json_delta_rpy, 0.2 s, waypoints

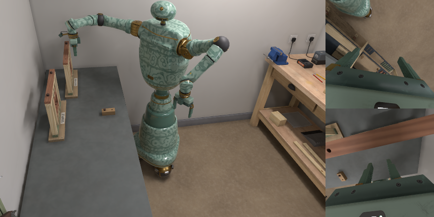R 447 -482 1122, 0 0 -100, -57 -82 0, 40. L 310 422 1007, 0 0 -100, 1 100 0, 110. Base. Camera 1450 1154 2021, -63 -49 -60, -65 75 7

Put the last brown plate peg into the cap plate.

{"right": {"position": {"x": 11.4, "y": 56.2, "z": -24.4}, "rotation": {"roll": 0.0, "pitch": 0.0, "yaw": 4.0}}, "left": {"position": {"x": 0.2, "y": 0.1, "z": -0.1}}, "base": {"forward": 0.1, "left": 0.1, "turn_left": 0.0}}
